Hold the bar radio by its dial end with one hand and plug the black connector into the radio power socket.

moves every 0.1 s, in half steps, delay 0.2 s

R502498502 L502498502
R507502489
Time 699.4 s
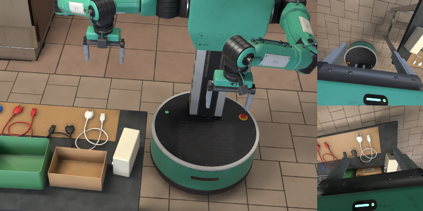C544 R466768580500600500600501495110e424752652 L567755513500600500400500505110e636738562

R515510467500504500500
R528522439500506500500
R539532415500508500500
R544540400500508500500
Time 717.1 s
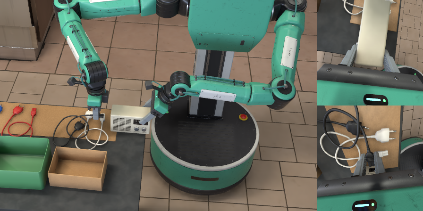C544 R458825566497600500504500600019e424761651 L501819563441580503505500600060e626786568

hold
R502498500
hold
R504498500
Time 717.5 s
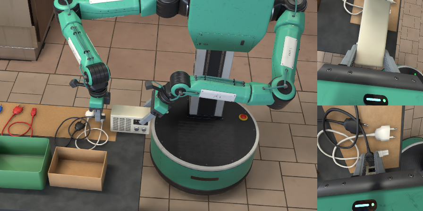C544 R459827567497600500503500600019e424761651 L501819563441580503505500600060e626786568

R508498503
R512498503e501496490
R512500501
R512498499
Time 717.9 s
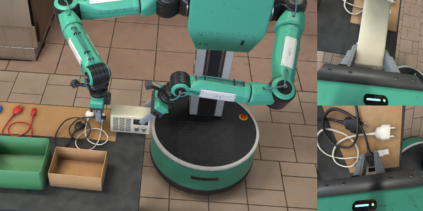C544 R460827567497600500503500600019e424761651 L501819563441580503505500600060e626786568

R512500501
R512498501
R512498501
R510500501
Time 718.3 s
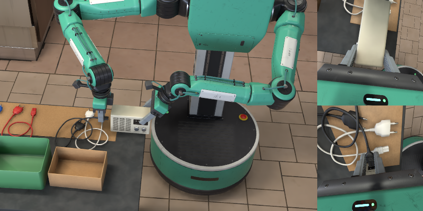C544 R463828566498600500503500600019e425761649 L501819563441580503505500600060e626787568

R508502501
R506502503
R506502503
R506502501
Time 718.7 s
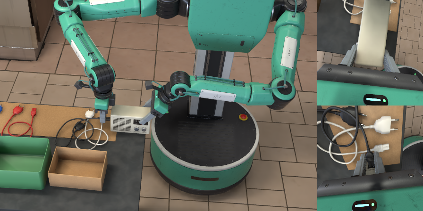C544 R464829566498600500503500600019e425761648 L501819563441580503505500600060e626787568

R506502501
R506502501
R506502501
R506502501
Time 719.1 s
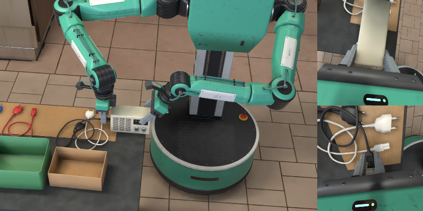C544 R465830566498600500503500600019e425762648 L501819563441580503505500600060e626787568

R506504501
R502498502
hold
hold
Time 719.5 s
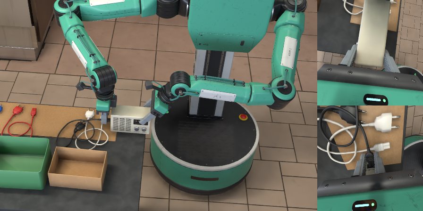C544 R465830566498600500503500600019e425762648 L501819563441580503504500600060e626787568

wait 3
R504496502
R508494501
R510496501
R510496501
hold
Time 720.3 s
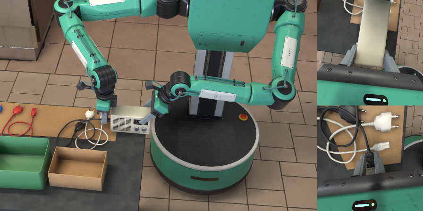C544 R466830566497600500503500600019e425762647 L501819563440580503505500600060e626787568

hold
hold
R512496501
R518498500
R526498501
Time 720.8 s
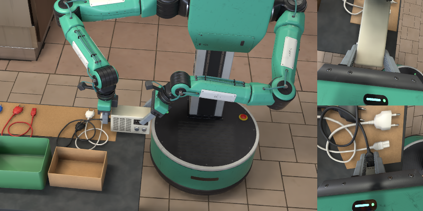C544 R467830566497600500504500600019e425762647 L501819563441580503505500600060e626787567

R528498501
R532498501
R536498500
R536498500
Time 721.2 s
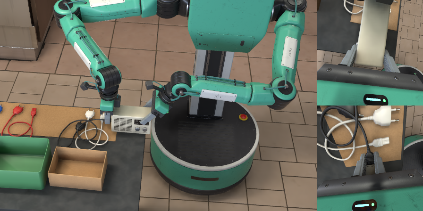C544 R469830566496600500504500600019e425763645 L502819563441581503505500600060e627786567

R532498499
R528498501
R524498500
R512498501
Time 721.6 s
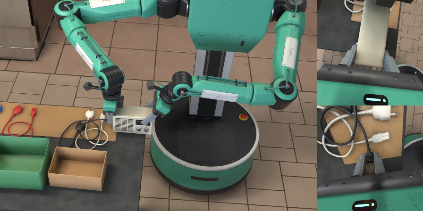C544 R471830566496600500505500600019e426763644 L503819562442581503505500600060e628786567

R500498502
R490498501
R484498502
R484498502
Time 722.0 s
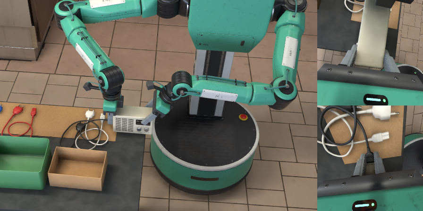C544 R471830566497600500504500600019e426763644 L502819563442581503505500600060e627786567

R488498501
hold
hold
R494496501
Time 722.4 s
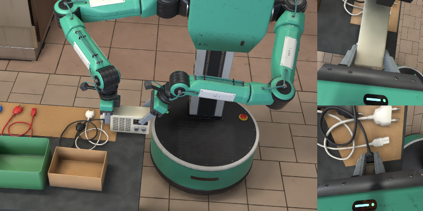C544 R469830566498600500503500600019e425763646 L500819563441580502504500600060e625786568

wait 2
R500498500
R506498501500500502540 L508498501500502500524
R506498501500500502540
R504498500500500500540
R502498500500500500538
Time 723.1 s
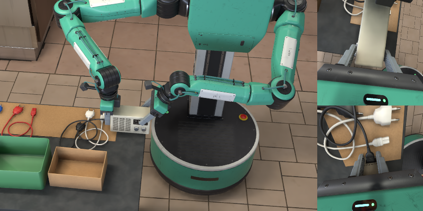C544 R469830566498600500503500600039e425763646 L500819563441580503504500600078e626787568

R502498502
hold
hold
hold
R502486498 L522470502
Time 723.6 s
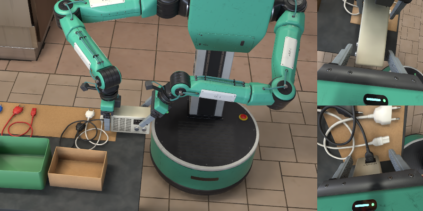C544 R469830566497600501503500600088e425763646 L501819563440580503505500600084e626787568

R503476494498500500496 L546442501
R513464489 L572420501
R525462490 L588420507
R543470492 L599424512
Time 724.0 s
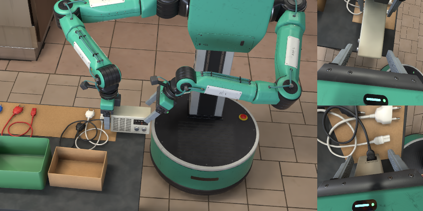C544 R469827565498600500503500600084e425763645 L507811563440580503505500600084e630784566

R557482496 L607434517e592472489
R564490498 L607442519
R564492498500502502500e515502453 L599448516
R556494500e514504459 L573462513
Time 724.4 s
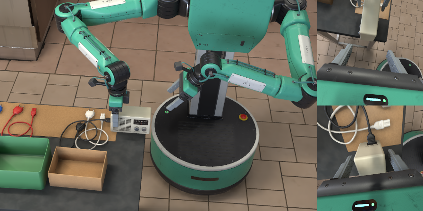C544 R479822563498600500503500600084e427763640 L528796565440580502504500600084e648779563

R546494501500500500500e514504465 L549474511
R534498503 L523486506
R522496500
R512496501
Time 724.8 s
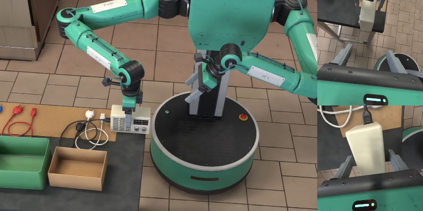C544 R490821563497600500504500600084e429764632 L541789567440580503504500600084e662775563

hold
hold
hold
R502498502500500500460
R502498502500500500460
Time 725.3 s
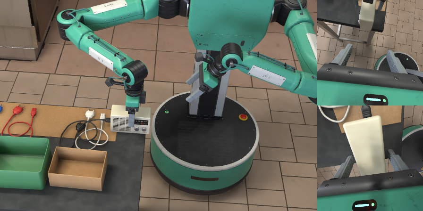C544 R492821563497600500504500600084e430764630 L542789567441580503505500600084e663775563

R502498502500500500460
R500498500500500500460
R500498500500500500490
R502498500500500500490
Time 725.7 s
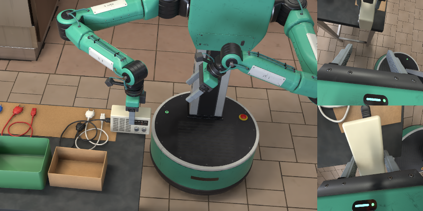C544 R492821563497600500504500600060e430764630 L542789567441580503505500600084e663775563

R502486502500500500490
R502464502
R502430502 L504498502
R504396502
R504376500
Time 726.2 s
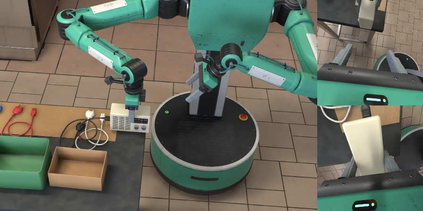C544 R492814563498600500504500600060e430763630 L541789567441580503505500600084e663775563

R502364498500502502500
R501356492500512502500e513458469 Le498500500
R500356480498526500500e520444460
R499358466498540500500e522420462
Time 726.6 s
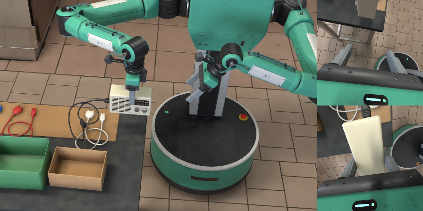C544 R492791562497600500505500600060e431758627 L542789567441580503505500600084e663775563

R499360454500552500500e528398465
R499368448500562500500e535390467
R499376446498568500500e541386476
R501406446498570502500e542394484
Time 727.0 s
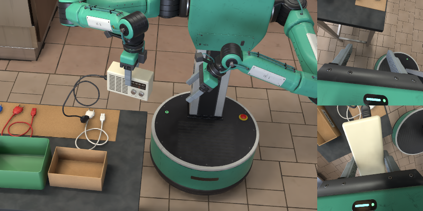C544 R491760552498600502542499591060e437736619 L542789567441580503505500600084e663775563

R503448448498572502500e538422486
R505488450498572502500e530462477
R505508450498572500500e525486472
R505514450498570500500e525494468
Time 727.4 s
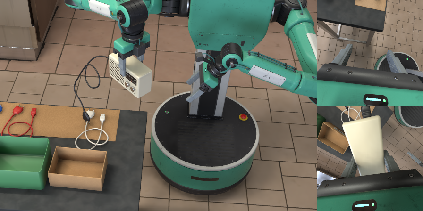C544 R491748542499600502579500562060e443721616 L542789567440580503505500600084e663775563

R507514452498572500500e528494467
R509526451500570500500e528498465
R507550448500566500500
R503582448500552500500
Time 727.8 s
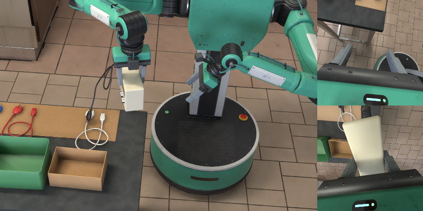C544 R491752531500600501599500513060e448719611 L542789567441580503505500600084e663775563

R498610456500530500500
R496628461500516500500
R495634467500510500500
R494632475500506500500
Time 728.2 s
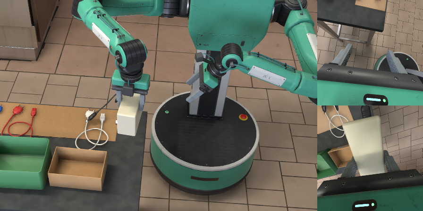C544 R491775519500600501598500480060e451727603 L542789567441580503505500600084e663775563

R494626483e504552478
R491616485e506548481
R490602483e510546479
R490582481e514540477
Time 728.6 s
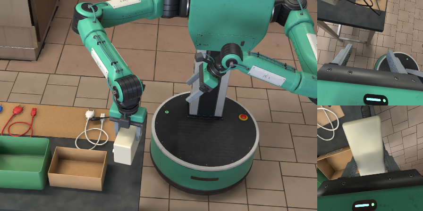C544 R490800515500600501597500477060e451736599 L542789567441580503505500600084e663775563

R492566483e514534481
R495546487e514524483
R499530494
R500514500
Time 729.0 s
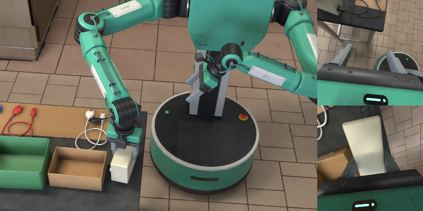C544 R487819510500600501597500477060e453745595 L542789567441580503505500600084e663775563

R502502502
hold
hold
hold
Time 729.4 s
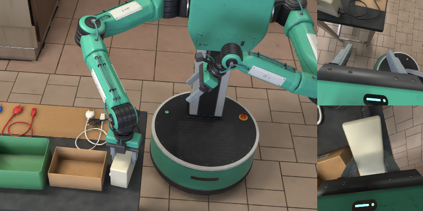C544 R487822510500600501597500478060e454746594 L542789567441580503505500600084e663775563

R502496502
R502498502
R502500502
R502502502500500500518
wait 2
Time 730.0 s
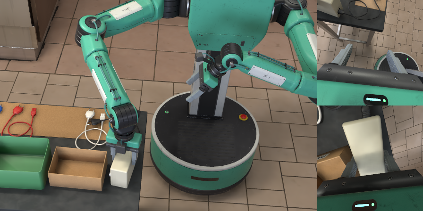C544 R487822510500600500597500478060e454746594 L542789567441580503505500600084e663775563

hold
R502494504
R502472504
R502444504
R503418506
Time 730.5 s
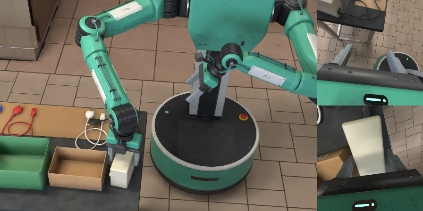C544 R487822510500600501597500478078e454747594 L542789567441580503505500600084e663775563

R505406511e502462504
R505406513e501458508
R505414515
R503438512
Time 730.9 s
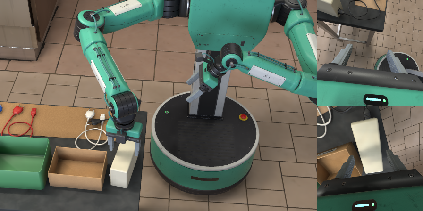C544 R487808511500600500597500478078e453741596 L542789567441580503505500600084e663775563

R503456508
R504476504
hold
R502498502
